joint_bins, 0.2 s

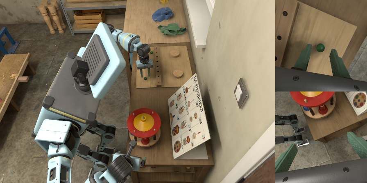R joints 122 76 -63 118 124 -87 -36, 412 -280 256, 4 54 -84, 100 -9 -1, 110. L joints 103 91 -75 123 95 -78 -43, 384 412 57, 4 -17 -98, -96 -27 1, 40. Torso joints 316. Base. Camera 550 -625 1190, -14 61 -78, 99 14 -6

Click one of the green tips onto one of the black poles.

128 128 128 128 128 128 128 255 124 128 125 127 125 133 127 93 128 128 128 128
